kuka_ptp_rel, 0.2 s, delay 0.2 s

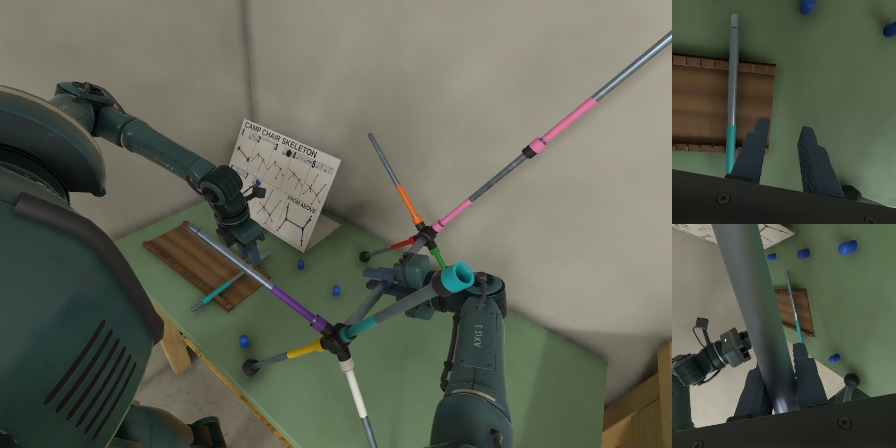R joints 65 4 -71 42 -54 77 -2, 506 94 214, -38 81 -44, 18 -40 -90, 18. L joints 37 82 -65 130 -122 67 72, 329 328 138, 19 0 -98, 32 -94 6, 28. Torso joints 443. Base. Camera 206 -227 677, 42 67 -61, 87 -48 8

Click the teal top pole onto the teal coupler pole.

R: GRIP(0.2)
L: PTP_REL {A1 -2.37, A2 1.71, A3 -1.67, A4 -0.89, A5 0.84, A6 -2.25, A7 0.62}
